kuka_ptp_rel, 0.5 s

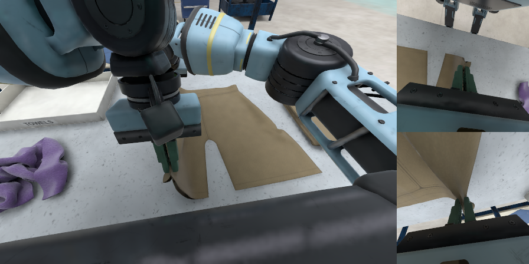R joints 126 1 -95 59 76 -72 61, 688 28 85, 44 6 -90, -2 100 6, 8. L joints 137 19 -84 115 129 -92 98, 303 27 180, -35 1 -94, 1 100 1, 4. Torso joints 341. Base. Head -8 55. Camera 207 -10 411, 57 -8 -82, -14 -99 0

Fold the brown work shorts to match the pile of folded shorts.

R: PTP_REL {A1 -0.06, A2 0.73, A3 0.33, A4 0.94, A5 -0.01, A6 0.40, A7 0.38}
L: PTP_REL {A1 1.27, A2 -1.71, A3 1.22, A4 -2.97, A5 1.53, A6 -1.56, A7 -0.18}
L: GRIP(0.0)
